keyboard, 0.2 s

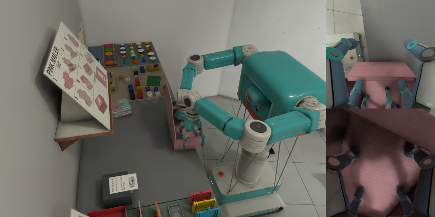R 112 927 956, 0 100 0, 97 0 -24, 93, tips 0 -53 123, 57 0 122, 0 54 123, -57 0 123. L 138 832 766, 2 98 -17, -61 -12 -78, 100, tips 0 57 123, 57 0 123, 0 -57 123, -57 0 123. Base. Camera 1721, 0 64 77, 100 0 0

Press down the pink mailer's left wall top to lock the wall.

R> z4 L> a1 f13
